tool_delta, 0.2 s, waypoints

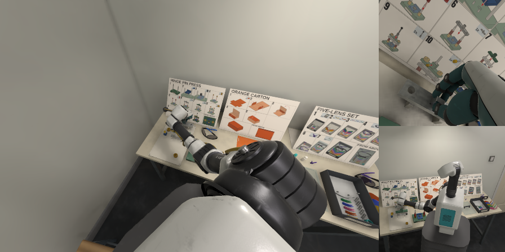R -35 697 609, 0 100 0, 33 0 95, 4, tips 15 36 124, 24 56 125, 6 56 125, -10 40 59, -21 40 54. Base. Head -41 51. Camera 763, 0 78 63, 100 0 0

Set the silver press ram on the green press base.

R499499491500500500496t502521492i498489496m499490495r500501498l500501498 B500500500
